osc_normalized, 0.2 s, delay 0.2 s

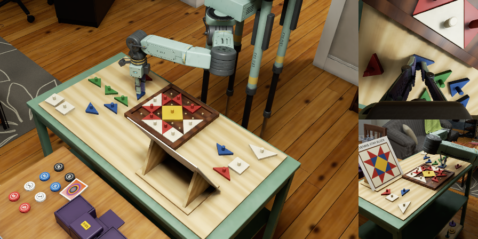R 598 -126 863, 0 0 -100, 88 48 0, 11. Base. Camera 1541 945 2038, -54 -48 -69, -68 73 3

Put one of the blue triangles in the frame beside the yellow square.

[-0.013, 0.121, 0.217, -0.001, 0.000, -0.015, 0.89, 0.000, 0.000, 0.000]
